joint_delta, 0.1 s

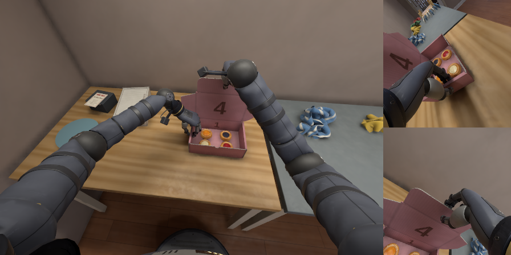R joints 51 15 -38 101 4 -87 42, 663 -103 299, 38 -2 -93, 92 -7 38, 18, tips 15 31 125, 23 64 126, 6 64 126, -10 40 66, -22 39 60. L joints 58 18 -63 63 89 -70 -63, 576 29 72, -1 0 -100, 8 100 0, 11, tips 15 -33 125, 23 -59 126, 6 -59 126, -10 -40 66, -22 -39 60. Torso joints 748. Base. Head 3 50. Camera 127 4 654, 64 3 -77, 5 -100 0

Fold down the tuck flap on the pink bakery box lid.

R489502497502493508504490t500506500i500495500m500494500r500500499l500500500 L501499482489512516490494t500495498i500503498m500503499r499500500l500500498 B500500500
